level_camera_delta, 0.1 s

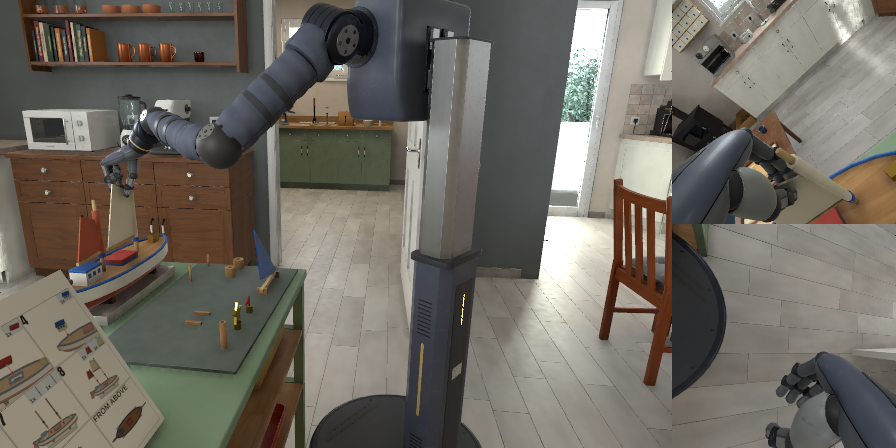R 369 710 1450, 51 81 -28, -55 56 62, 31, tips 15 24 124, 21 70 125, 4 70 125, -12 70 122, -28 73 110. L -564 256 1195, -9 100 -2, 98 8 -18, 1, tips 15 -39 124, 24 -55 126, 6 -54 125, -10 -43 56, -22 -42 51. Base. Camera 1286, 0 27 96, 100 -1 0

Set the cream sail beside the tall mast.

R500500500500500500501t500500500i500500500m500500500r500501500l500500500 L500500500500500500506t500503500i500496500m500497500r500501500l501500500 B500500500
